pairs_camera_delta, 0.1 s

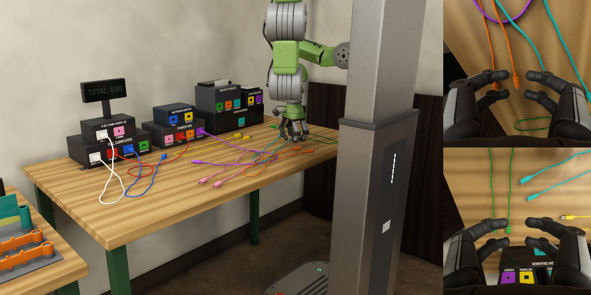R 270 -204 1683, 2 95 31, -76 22 -61, 24, tips 18 -20 130, 18 20 130, -18 20 130, -18 -20 130. L 273 -24 1473, 3 95 31, -40 -28 88, 23, tips 18 20 131, 18 -20 131, -18 -20 130, -18 20 131. Base. Camera 477, -2 -95 -31

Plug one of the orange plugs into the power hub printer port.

R: position x=+0 y=+0 z=+0 grip=+1 thumb thumb_x=+0 thumb_y=+0 thumb_z=+0 index index_x=+0 index_y=+1 index_z=+0 middle middle_x=+0 middle_y=+0 middle_z=+0 ring ring_x=+0 ring_y=-1 ring_z=+0 | L: position x=-1 y=+2 z=-5 rotation rx=-0.3 ry=-9.5 rz=-3.1 thumb thumb_x=+0 thumb_y=+0 thumb_z=+0 index index_x=+0 index_y=-1 index_z=+0 middle middle_x=+0 middle_y=+0 middle_z=+0 ring ring_x=+0 ring_y=+0 ring_z=+0 | base forward=+0 left=+0 turn_left=+0.0
